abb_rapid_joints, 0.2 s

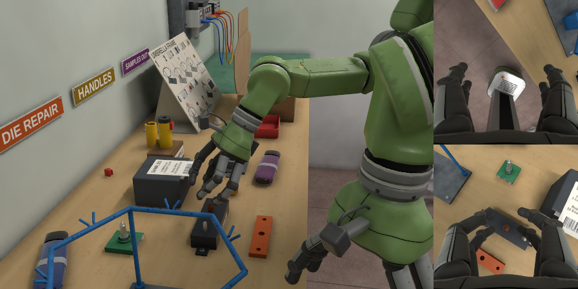R joints -8 -25 37 81 160 70 -109, 523 -134 98, 55 7 -83, 14 -99 1, 41, tips 19 -28 147, 18 28 147, -18 29 147, -18 -28 146. L joints 18 -19 47 86 131 138 -133, 437 297 179, 9 -3 -100, 44 -89 7, 126, tips 18 74 147, 18 -74 147, -18 -74 147, -18 74 147. Torso joints 800. Base. Camera 647 602 522, -18 -90 -40, -98 21 -3
T_ROB_R: MoveAbsJ [-8.4,-24.7,36.7,81.1,160.3,69.6,-108.8], vmax, fine, tool0;
T_ROB_R: g_MoveTo 40.6;
T_ROB_R: Set_thumb [18.7,-28.3,146.7];
T_ROB_R: Set_index [18.4,28.3,146.6];
T_ROB_R: Set_middle [-18.4,28.7,146.6];
T_ROB_R: Set_ring [-18.4,-28.5,146.5];
T_ROB_L: MoveAbsJ [17.8,-19.3,46.5,85.5,130.8,138.3,-132.7], vmax, fine, tool0;
T_ROB_L: g_MoveTo 126.1;
T_ROB_L: Set_thumb [18.4,74.0,146.6];
T_ROB_L: Set_index [18.4,-74.1,146.5];
T_ROB_L: Set_middle [-18.4,-74.1,146.5];
T_ROB_L: Set_ring [-18.4,74.1,146.5];
Set_torso [800.2];
Set_base [0.0,0.0,0.0];

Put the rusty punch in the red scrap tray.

T_ROB_R: MoveAbsJ [-8.2,-23.1,34.3,78.8,161.9,65.6,-107.6], vmax, fine, tool0;
T_ROB_R: g_MoveTo 31.7;
T_ROB_R: Set_thumb [18.7,-23.3,146.7];
T_ROB_R: Set_index [18.4,23.3,146.6];
T_ROB_R: Set_middle [-18.4,23.6,146.6];
T_ROB_R: Set_ring [-18.4,-23.6,146.5];
Set_base [0.0,-0.1,0.0];
